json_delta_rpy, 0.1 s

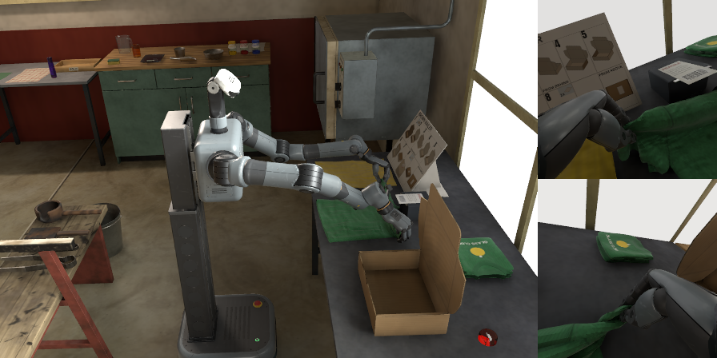R 751 -168 46, 17 20 -96, 70 -71 -2, 0, tips 15 38 124, 24 49 124, 6 51 126, -13 48 121. L 759 244 54, 8 -34 -94, -100 1 -9, 0, tips 17 -37 124, 24 -51 125, 6 -48 125, -13 -48 121. Base. Camera 245 -1768 1210, -1 88 -48, 100 -2 -4

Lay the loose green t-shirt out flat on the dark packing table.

{"right": {"position": {"x": 5.4, "y": -0.6, "z": -4.4}}, "left": {"position": {"x": 4.3, "y": 0.8, "z": -4.7}}}
